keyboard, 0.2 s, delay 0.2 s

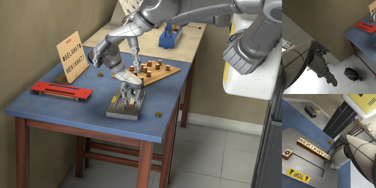R 32 775 1693, 0 100 0, 99 0 -16, 12, tips 15 31 134, 17 70 136, 7 48 70, -11 45 63. L -23 482 1316, 0 100 0, 98 0 -21, 104, tips 9 10 133, 25 -112 135, 6 -113 135, -11 -113 131. Base. Camera 815, 3 40 92, 100 -9 0

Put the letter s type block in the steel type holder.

R> r17 w1 x1 middle 1 0 1
